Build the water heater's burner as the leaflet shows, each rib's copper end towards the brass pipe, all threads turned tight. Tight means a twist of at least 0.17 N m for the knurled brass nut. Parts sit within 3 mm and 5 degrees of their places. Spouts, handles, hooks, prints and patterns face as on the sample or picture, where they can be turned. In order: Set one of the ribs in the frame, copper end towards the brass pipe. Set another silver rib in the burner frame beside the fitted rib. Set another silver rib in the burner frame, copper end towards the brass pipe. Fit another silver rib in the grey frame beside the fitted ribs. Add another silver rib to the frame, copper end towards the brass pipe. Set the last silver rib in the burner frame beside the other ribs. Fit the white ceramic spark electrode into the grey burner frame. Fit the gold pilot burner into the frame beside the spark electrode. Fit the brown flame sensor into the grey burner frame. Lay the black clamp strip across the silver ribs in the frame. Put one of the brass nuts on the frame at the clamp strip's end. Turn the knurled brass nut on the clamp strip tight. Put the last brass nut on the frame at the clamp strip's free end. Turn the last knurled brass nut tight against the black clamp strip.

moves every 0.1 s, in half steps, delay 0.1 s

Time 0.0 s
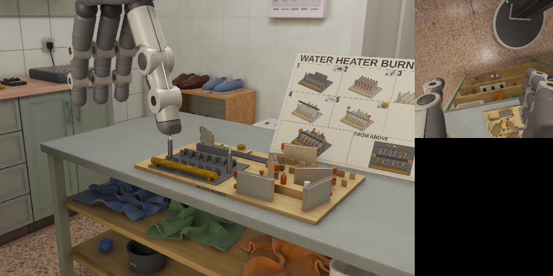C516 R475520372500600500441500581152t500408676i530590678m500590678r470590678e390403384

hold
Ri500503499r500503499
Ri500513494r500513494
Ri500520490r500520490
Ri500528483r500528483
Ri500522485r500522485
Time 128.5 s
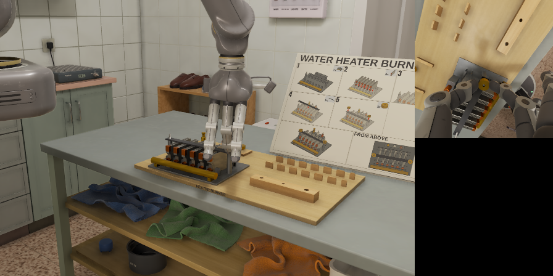C516 R512569490500600501458500409020t500477676i530613666m500520679r470612667e455422471

R498500501499600498500t500501500m500498499r500503498
R498500501499584498500t500499500m500501500r500501500e485504529
R498500501500530500500t500498500m500502500
R500500500500464500500t500497500m500503500
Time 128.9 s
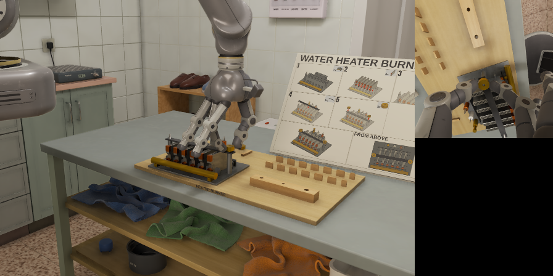C516 R512569490500600500417500445022t500476676i530613666m500522679r470613667e452422477

R501500497500420500500t500496500m500504500
R501500497500396500500i500504497m500505500r500504497
R502500499500388500500i500508494r500508494
R500500500500388500500i500509493m500502499r500509493
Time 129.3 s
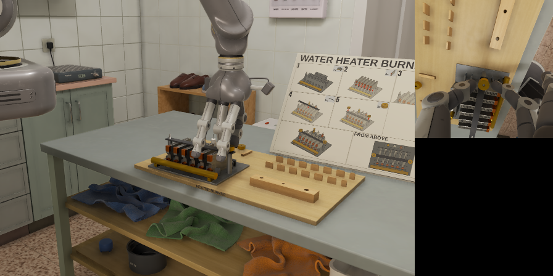C516 R512570490501600500486500401031t500472676i530618662m500527679r470618663e456421470

R500500500500390500500t500499500i500507494m500500499r500507494
R500500500500390500500i500505496r500505496e523502454
R503500501501388502500
R502500499501388502500
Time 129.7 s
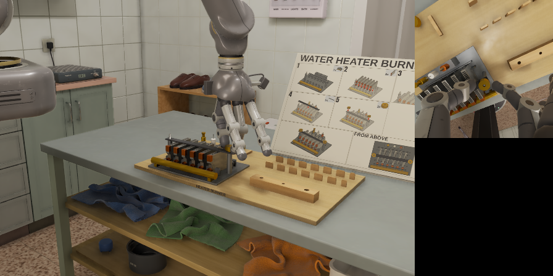C516 R512570490500600500567500426031t500472676i530625657m500526678r470623658e460421460

R500500500500390500500
R499500503500390500500r500501499
R499500503500390500500
R500500500500390500500
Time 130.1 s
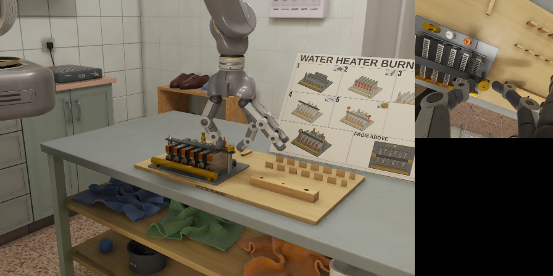C516 R512570490500600500600500504031t500471676i530625657m500526678r470625657e464423453

R499500498500390500500e519510459
R500500500500388500500
R500500500500388500500
R498500501498390501500
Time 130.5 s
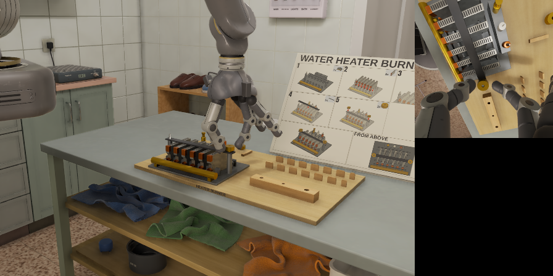C516 R512570490500600500569500572031t500471676i530625657m500526678r470625657e468425444

R498500501498392501500
R500500500500394500500
R500500500500394500500e517516463
R497500499500394500500
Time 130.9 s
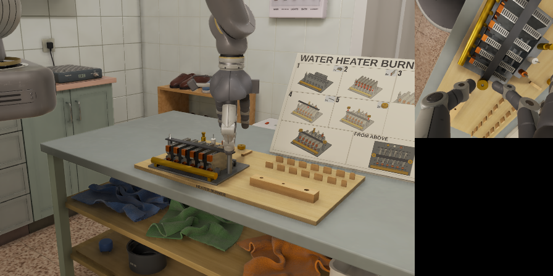C516 R512570490500600500492500600031t500471676i530625657m500526678r470625657e471428437

R500500500500402500500t500505500m500495500
R500500500500412500500
R500500500500438500500t500505500
R500500500500474500500t500501500m500495500
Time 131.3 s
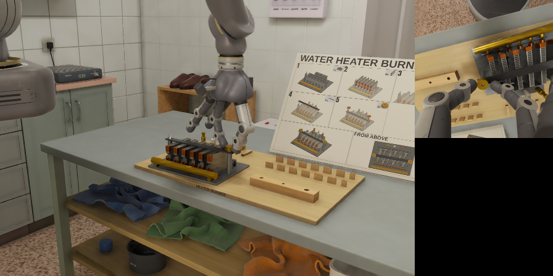C516 R512569490501600500433500574024t500475676i530625657m500522678r470625657e473430432

Rm500495500
Rt500499500m500495500
Rt500502500m500499500
Rt500504499i500497503m500498499r500497503
Ri500494505r500495505
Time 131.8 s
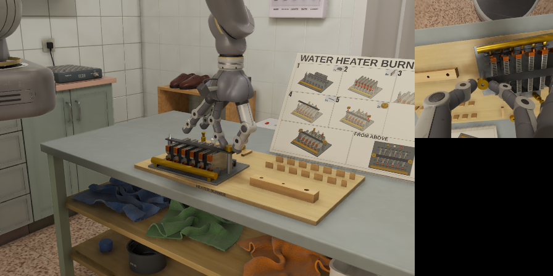C516 R512569490500600500432500573021t500475676i530624657m500519678r470625657e473430432

R500502500t500504499m500496499
hold
Ri500495503r500498502
Ri500495504r500498502
hold
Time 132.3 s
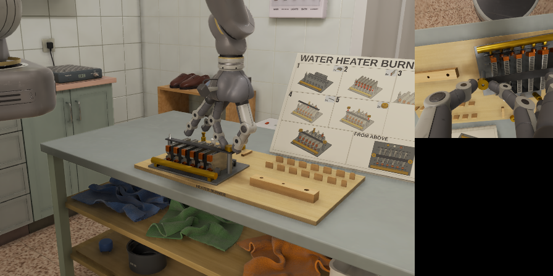C516 R512570490501600500432500573020t500476676i530616664m500519678r470620662e473430432

R500500500500504500500
R500500500500532500500
R498500501500566500500
R500500500498590501500e484482538
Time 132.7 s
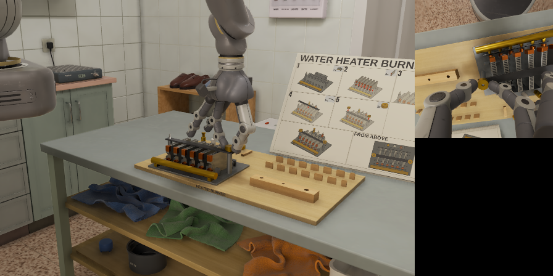C516 R512570490500600500453500588020t500476676i530614666m500519678r470618663e472429434

R500500500500602500500
R500500500500606500500
R500500500501606502500
R500500500500608500500
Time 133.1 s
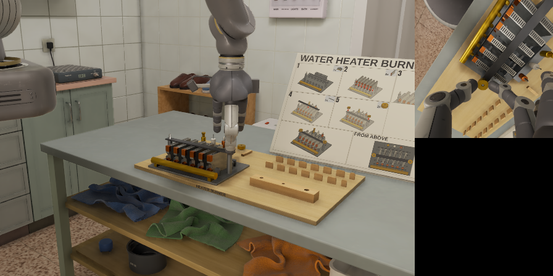C516 R512570490500600500522500598020t500476676i530614666m500519678r470618663e469426443

R500500500500610500500
R498500501500610500500
R500500500500610500500
R498500501500612500500
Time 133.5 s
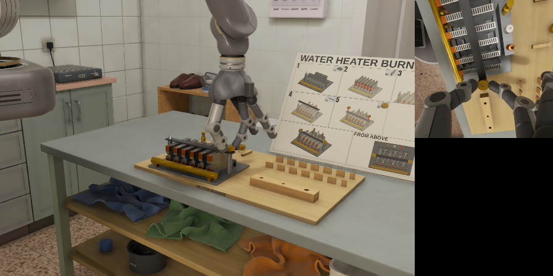C516 R512570490500600500588500547020t500476676i530614666m500519678r470618663e465423451

R498500501500612500500
R498500501500610500500
R498500501500610500500
R499500498500612500500e483496532
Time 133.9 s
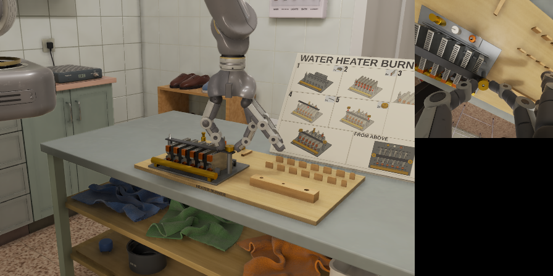C516 R512570490500600500593501463020t500476676i530614666m500519679r470618663e461422459

R498500501500612500500
R498500501500610500500
R498500501499610498500
R498500501499612498500
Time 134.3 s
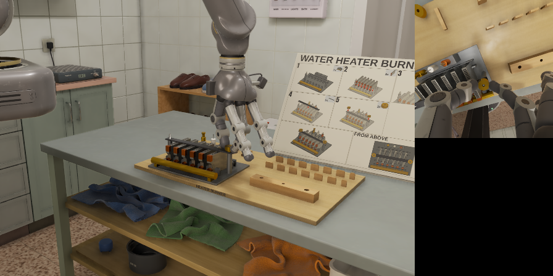C516 R512570490500600501531501405020t500476676i530614666m500520679r470618663e456421468

R498500501500612500500e482504535
R498500501500610500500
R500500500500610500500t500502499
R498500501500600500500t500501500m500498500
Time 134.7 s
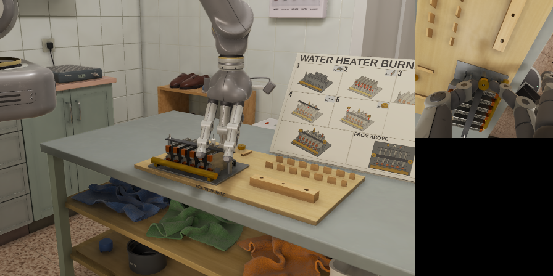C516 R512570490500600500438501421020t500477676i530614666m500520679r470618663e452423477

R498500501500580500500t500499500m500501500
R500500500500524500500t500498500m500502500
R500500500498458501500t500497500m500503500
R501500497500414500500t500496500m500504500e520492464
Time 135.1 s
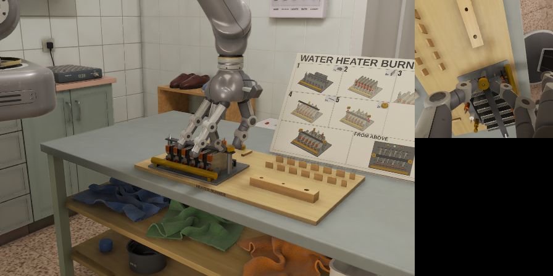C516 R511570490500600500425500434024t500475676i530614666m500522679r470618663e451423479

R502500496500396500500i500504497m500506500r500503498
R502500499500390500500i500508494m500504499r500505496
R501500502500388500500i500509493m500502499r500505496
R500498500500388500500i500507494r500504496e523496454
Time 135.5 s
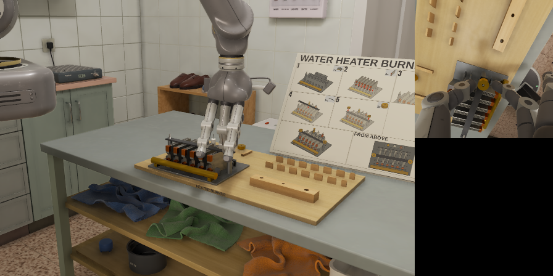C516 R512570490500600500499500400032t500472676i530620661m500527678r470622660e455422471

R500498500501388502500r500503497
R502500499501390502500i500502498r500503497
R501502502500390500500i500503497r500505496
R501500502500390500500
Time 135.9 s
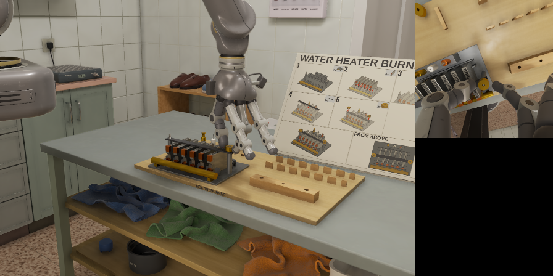C516 R512570490500600500569500427032t500472676i530622659m500527678r470621660e460421461

R499500498500390500500r500503497
R500500500501388502500
R498500501501390502500e523508457
R500500500500390500500
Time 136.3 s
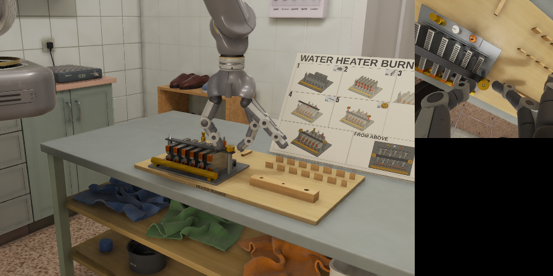C516 R512570490500600500599500517032t500472676i530622659m500527678r470625657e464423453

R500500500500390500500
R498500501500390500500
R498500501500388500500
R500500500500390500500
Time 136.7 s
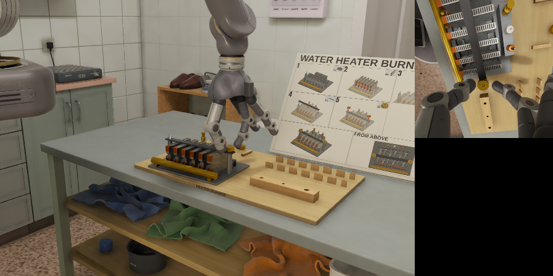C516 R512570490500600500560500580032t500472676i530622659m500527678r470625657e467424445

R500500500500394500500e519516462
R498500501500394500500
R500500500500394500500t500502500i500502498m500499500
R500500500498402501500t500506500m500495500
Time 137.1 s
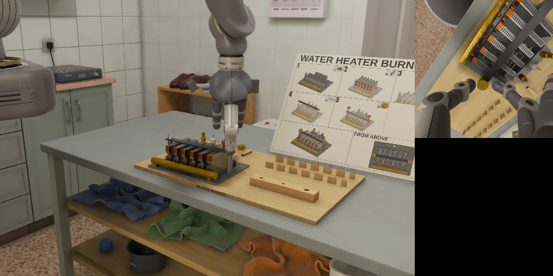C516 R512569490500600500470500595031t500472676i530622659m500527678r470625657e471427437

R500500500500414500500
R498500501500442500500t500506500i500503497m500495500
R497500499500478500500t500501499m500495500
Rm500495500
